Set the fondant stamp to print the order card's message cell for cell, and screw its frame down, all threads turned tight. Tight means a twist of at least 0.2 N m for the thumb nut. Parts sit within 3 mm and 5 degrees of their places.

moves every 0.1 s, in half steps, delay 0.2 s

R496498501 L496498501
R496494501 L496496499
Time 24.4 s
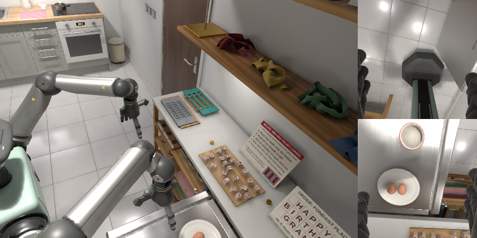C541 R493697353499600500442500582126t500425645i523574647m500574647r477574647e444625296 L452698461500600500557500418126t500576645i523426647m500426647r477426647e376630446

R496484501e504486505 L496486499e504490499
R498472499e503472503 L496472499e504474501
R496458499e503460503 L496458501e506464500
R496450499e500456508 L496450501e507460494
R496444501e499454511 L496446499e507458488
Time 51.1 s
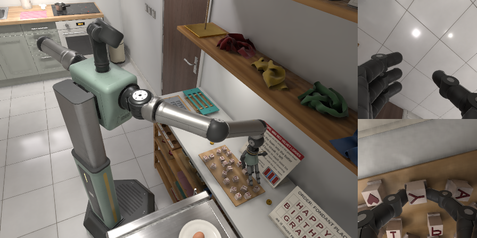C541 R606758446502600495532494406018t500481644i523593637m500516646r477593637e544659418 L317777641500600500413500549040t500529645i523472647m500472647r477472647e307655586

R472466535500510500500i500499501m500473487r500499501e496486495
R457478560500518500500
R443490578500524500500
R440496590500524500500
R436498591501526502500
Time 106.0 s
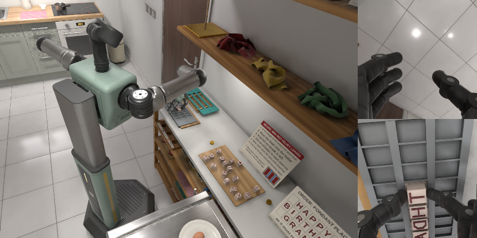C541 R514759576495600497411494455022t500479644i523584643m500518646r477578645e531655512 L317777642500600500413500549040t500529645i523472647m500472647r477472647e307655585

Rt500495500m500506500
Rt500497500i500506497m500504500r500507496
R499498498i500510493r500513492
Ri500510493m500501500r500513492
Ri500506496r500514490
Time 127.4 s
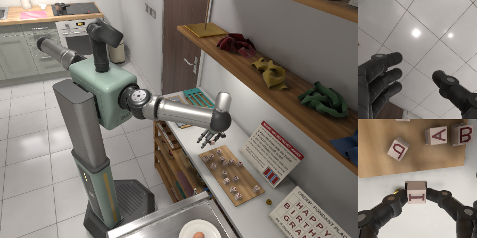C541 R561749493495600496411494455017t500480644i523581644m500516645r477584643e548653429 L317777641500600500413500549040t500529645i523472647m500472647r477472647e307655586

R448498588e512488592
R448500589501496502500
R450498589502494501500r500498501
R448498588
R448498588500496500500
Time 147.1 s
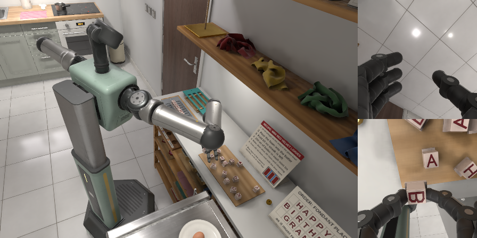C541 R550750476502600494539494408017t500481644i523588641m500516645r477584642e539659409 L317777641500600500413500549040t500529645i523472647m500472647r477472647e307655586

R462500615502560501500i500500499r500497501e539478624
R462498615502562499500i500500499e528480629
R459498613500562500500i500498501e519472632
R462498615502562501500i500495502e507476627
R464498614502560499500
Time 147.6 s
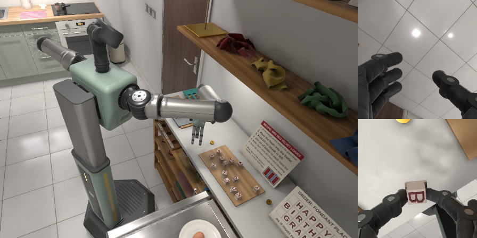C541 R540749507500600493484493401017t500481644i523584642m500516645r477578645e551652441 L317777642500600500413500549040t500529645i523472647m500472647r477472647e307655586

R463498612500560500500
R461500613501562502500t500522490i500497501e482496613
R465498612502560501500
R467498603500556500500e470500600
R469500590500550500500e465494591
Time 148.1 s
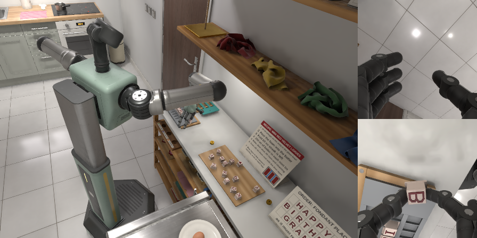C541 R529750539496600494434493426017t500481644i523578644m500516645r477578645e550648474 L317777642500600500413500549040t500529645i523472647m500472647r477472647e307655586

R478504569502538499500
R485508544502524499500
R493510519500514500500
R497504505
hold
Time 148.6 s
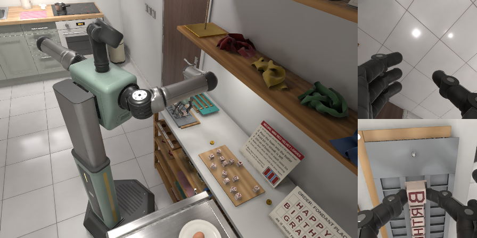C541 R523751559495600495412494454017t500481644i523578645m500516645r477578645e542649495 L317777642500600500413500549040t500529645i523472647m500472647r477472647e307655585

hold
hold
R501508496508500506500
R502516493512500511500
R506518492510500514500
R505518495508500514500
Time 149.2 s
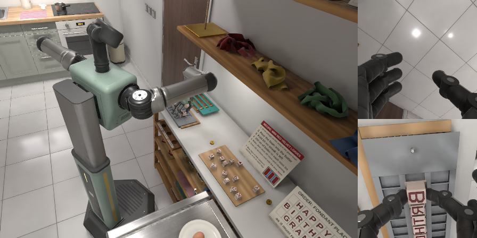C541 R522752559494600498411493455017t500481644i523578645m500516645r477578645e543650494 L317777642500600500413500549040t500529645i523472647m500472647r477472647e307655585

R503516495507500509500
R501514498
R503508497
R505504496
R503502497496500495500
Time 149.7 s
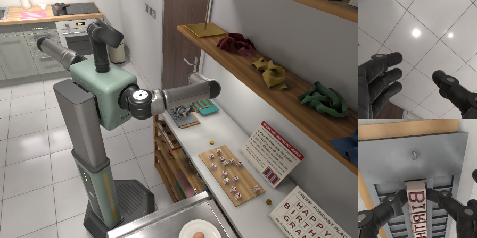C541 R523757558484599504412488454017t500481644i523578645m500516645r477578645e546655488 L317777641500600500413500549040t500529645i523472647m500472647r477472647e307655585

R499504498493500490500t500517493m500475489
R494506500491500484500t500506498m500491497
R492508500491500482500t500499500m500499500
R494504500492500488500m500500499
Rt500499500
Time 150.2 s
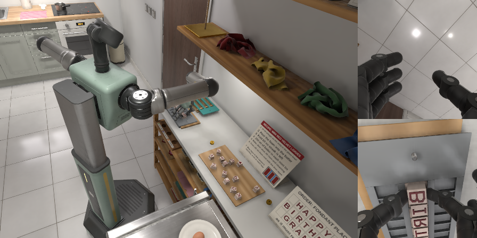C541 R523759559492600500411492455018t500481644i523577645m500517646r477578645e544655493 L317777641500600500413500549040t500529645i523472647m500472647r477472647e307655585

R501496496t500499500m500500499
R501494496t500497500i500502499m500503500r500502499
Rt500497500m500504500
Rt500497500
R499498498i500510495m500503500r500511495
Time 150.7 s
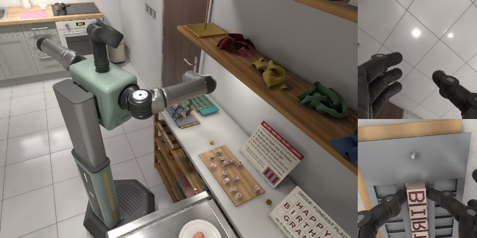C541 R523759559497600496411496455023t500478644i523578645m500519645r477578645e542654497 L317777641500600500413500549040t500529645i523472647m500472647r477472647e307655585

Ri500516491m500502501r500513492
R501496496t500499501m500502501r500516490
R501492496t500499501i500512492r500513491
R499484498i500509493r500511492
R499474498i500508494r500507495
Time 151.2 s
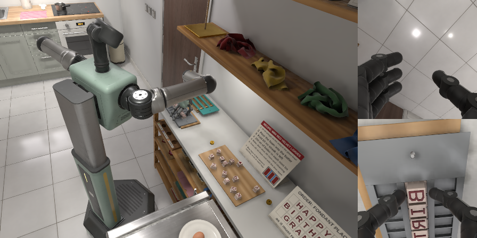C541 R523758559497600496411496455031t500475644i523592637m500523646r477591638e542654497 L317777642500600500413500549040t500529645i523472647m500472647r477472647e307655585

R501470496t500498500m500502500
R510474478500502500500r500502498e506480484
R522482459
R534490438501504502500
R546496420501506502500
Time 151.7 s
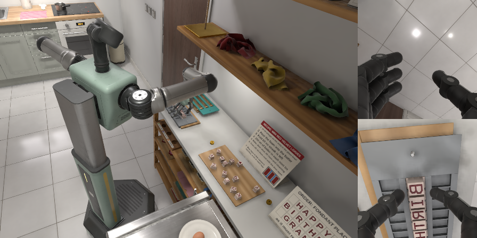C541 R523753557497600496411496455034t500473645i523602629m500525646r477602630e543650494 L317777642500600500413500549040t500529645i523472647m500472647r477472647e307655585

R552498411500506500500
R553498410500506500500
R552500411500508500500e517498414
R551500409500508500500e511496414
R551498409500506500500e506496411
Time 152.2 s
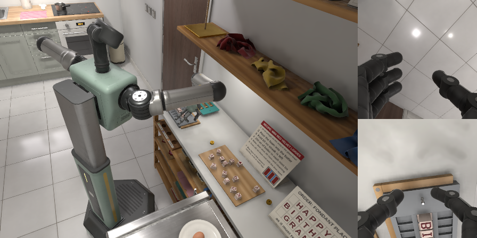C541 R536751537496600497409495460035t500472645i523602629m500526646r477602629e550649473 L317777641500600500413500549040t500529645i523472647m500472647r477472647e307655585

R553498408500506500500
R553498410500506500500
R552502406500506500500
R553500408500508500500
R552500406500508500500
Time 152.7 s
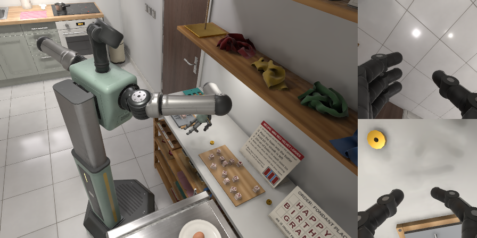C541 R550751513496600498406495466035t500472645i523602629m500526646r477602629e551650447 L317777641500600500413500549040t500529645i523472647m500472647r477472647e307655586

R553500408500506500500
R552500406500506500500e478510436
R551498409500508500500
R550500411500508500500
R547502416498506501500
